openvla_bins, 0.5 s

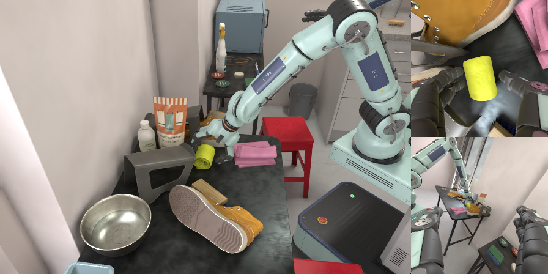R 529 -499 1382, -75 45 -49, -65 -67 36, 152, tips 0 -92 177, 15 90 178, -15 90 178. L 8 55 1145, -40 53 74, 82 58 3, 76, tips 0 54 177, 15 -44 178, -15 -44 178. Camera 771, 0 -81 -59

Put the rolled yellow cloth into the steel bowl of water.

128 128 128 128 128 128 255 128 128 128 128 128 128 128 128 128 126 130 132 128 128 128 76 128 115 128 128 134 128 128 134 128
